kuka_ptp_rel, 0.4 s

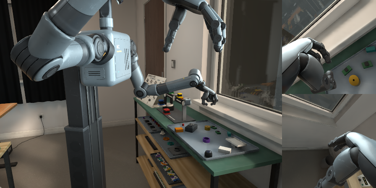R joints 0 81 40 103 -102 95 -165, 457 -441 523, 0 0 -100, 98 -18 0, 96, tips 17 -13 122, 29 106 123, 6 107 125, -18 107 121. L joints 6 21 -4 103 -2 -79 40, 562 371 164, -2 0 -100, -85 -52 1, 7, tips 17 -30 108, 25 -63 109, 6 -44 75, -13 -41 66. Torso joints 806. Base. Camera 465 -928 515, -25 94 -21, 97 26 -2

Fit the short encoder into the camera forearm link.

L: PTP_REL {A1 5.57, A2 -4.14, A3 -5.93, A4 -16.75, A5 -6.27, A6 10.34, A7 6.93}
L: GRIP(0.0)
L: SET_thumb({thumb_x -0.3, thumb_y -4.7, thumb_z -0.7})
L: SET_index({index_x -0.7, index_y 2.3, index_z -0.3})
L: SET_middle({middle_x 0.0, middle_y 0.0, middle_z 0.3})
